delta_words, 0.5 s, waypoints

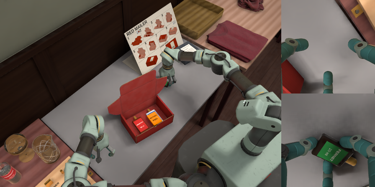R 148 1170 940, 0 100 0, -94 0 35, 42, tips 0 -28 146, 26 15 146, -25 14 146. L -182 1051 448, 0 100 0, -78 0 -62, 72, tips 0 44 147, 38 -22 147, -38 -22 147. Base. Camera 1185, 0 81 59, 100 0 0

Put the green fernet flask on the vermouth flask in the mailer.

R right 1 up 19 close 16t500512496i484492493m516492493 L right 0 open 1t500500500i500500500m500500500 B500500500
